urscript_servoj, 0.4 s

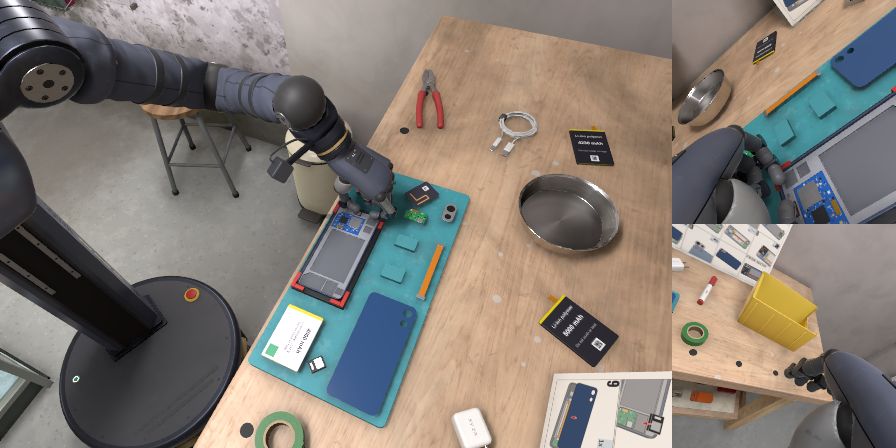R joints 124 17 -84 123 90 -96 105, 373 13 280, 0 0 -100, 100 0 0, 96, tips 15 -12 123, 21 106 124, 4 106 125, -13 107 122, -28 104 102. L joints -18 45 34 122 40 -83 23, 399 502 23, 0 0 -100, -91 -40 0, 6, tips 18 -31 106, 18 -62 108, 7 -43 74, -10 -40 66, -22 -39 59. Torso joints 688. Base. Camera 700 217 616, -45 33 -83, 66 75 -6
servoj([2.1606, 0.3051, -1.4718, 2.1427, 1.5699, -1.6682, 1.8353]) # right
rq_move(0) # right
set_thumb([0.015, -0.012, 0.123]) # right
set_index([0.021, 0.106, 0.124]) # right
set_middle([0.004, 0.106, 0.125]) # right
set_ring([-0.013, 0.107, 0.122]) # right
set_little([-0.028, 0.104, 0.102]) # right
servoj([-0.3215, 0.7835, 0.5969, 2.1211, 0.6897, -1.4428, 0.4013]) # left
rq_move(238) # left
set_thumb([0.018, -0.031, 0.106]) # left
set_index([0.018, -0.062, 0.108]) # left
set_middle([0.007, -0.043, 0.074]) # left
set_ring([-0.010, -0.040, 0.066]) # left
set_little([-0.022, -0.039, 0.059]) # left
set_torso([0.688])
set_base([0.000, 0.000, 0.0000])

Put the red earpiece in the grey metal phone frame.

servoj([-0.3255, 0.7738, 0.5906, 2.1142, 0.6824, -1.4271, 0.3961]) # left
rq_move(237) # left
set_ring([-0.010, -0.041, 0.065]) # left
set_little([-0.021, -0.039, 0.059]) # left
set_base([0.000, 0.000, -0.0002])
